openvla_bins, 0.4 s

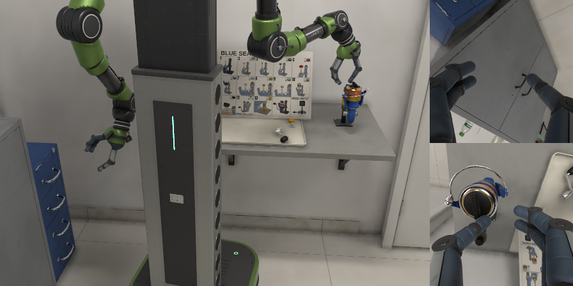R 505 -247 1761, 0 89 45, -99 7 -15, 32, tips 0 -24 145, 12 26 147, -12 26 147. L -429 54 1632, -70 66 28, 53 74 -42, 72, tips 0 45 145, 12 -44 146, -12 -44 146. Base. Camera 1567, 0 -89 -45

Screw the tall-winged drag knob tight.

146 135 115 128 128 128 74 128 126 128 128 128 128 128 128 128 128 128 128 128 128 128 147 128 128 128 128 128 128 128 128 128 128 128 128
